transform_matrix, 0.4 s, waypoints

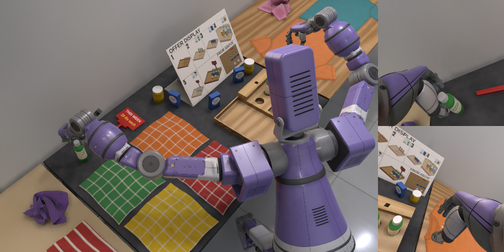R 637 -298 213, 0 0 -100, 96 27 0, 48, tips 15 15 125, 24 78 126, 6 78 125, -10 40 66. L 477 744 127, 0 1 -100, -70 -72 -1, 44, tips 15 -17 124, 23 -76 125, 6 -76 125, -10 -40 66. Base. Camera -501 544 1256, 62 -17 -77, -31 -95 -3
right matrix: -0.273 0.962 -0.001 0.637 0.962 0.273 -0.002 -0.298 -0.002 -0.002 -1.000 0.213; gripper: 0.048; thumb: 0.015 0.015 0.125; index: 0.024 0.078 0.126; middle: 0.006 0.078 0.125; ring: -0.010 0.040 0.066
left matrix: 0.718 -0.697 0.002 0.477 -0.697 -0.717 0.005 0.744 -0.002 -0.005 -1.000 0.127; gripper: 0.044; thumb: 0.015 -0.017 0.124; index: 0.023 -0.076 0.125; middle: 0.006 -0.076 0.125; ring: -0.010 -0.040 0.066
base: 0.000 0.000 0.000

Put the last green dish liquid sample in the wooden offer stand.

right thumb: 0.015 0.016 0.125; ring: -0.010 0.041 0.065
left matrix: 0.718 -0.696 0.002 0.477 -0.696 -0.718 0.005 0.744 -0.002 -0.005 -1.000 0.125; gripper: 0.038; thumb: 0.015 -0.022 0.124; index: 0.023 -0.071 0.125; middle: 0.006 -0.071 0.125
